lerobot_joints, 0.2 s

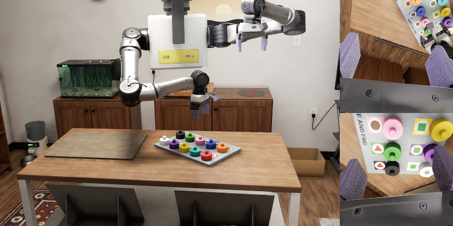R joints 57 6 -87 111 -122 100 47, 316 79 179, 0 0 -100, 81 -59 -1, 94. L joints 107 57 -84 113 107 -105 59, 448 280 502, 0 0 -100, 0 -100 0, 94. Torso joints 717. Base. Camera 1953 -140 705, -95 4 -30, 6 100 -3
{"right_j1.pos": 56.6, "right_j2.pos": 6.1, "right_j3.pos": -87.3, "right_j4.pos": 111.4, "right_j5.pos": -121.5, "right_j6.pos": 100.2, "right_j7.pos": 47.4, "right_grip.pos": 100, "left_j1.pos": 106.9, "left_j2.pos": 57.0, "left_j3.pos": -84.2, "left_j4.pos": 112.9, "left_j5.pos": 106.7, "left_j6.pos": -104.5, "left_j7.pos": 58.6, "left_grip.pos": 100, "t1.pos": 716.9, "forward.pos": 0.0, "left.pos": 0.0, "turn_left.pos": 0.0}

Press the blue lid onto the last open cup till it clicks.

{"done": true}
